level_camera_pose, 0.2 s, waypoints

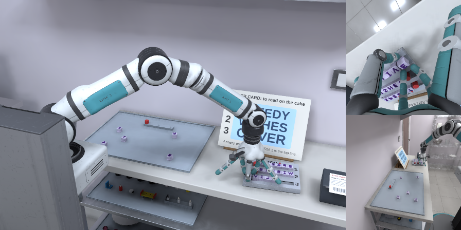R 274 823 1124, 0 100 0, 27 0 96, 37, tips 0 -26 146, 113 -37 129, 15 21 147, -15 21 146, -110 -36 132. Base. Camera 860, -1 45 89, 100 2 0
R568706531500600500527500596037t500500500i500500500m500500500r500500500l500500500 B500500500

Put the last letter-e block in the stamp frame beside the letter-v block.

R569706531500600500527500596037i499501500l496499496
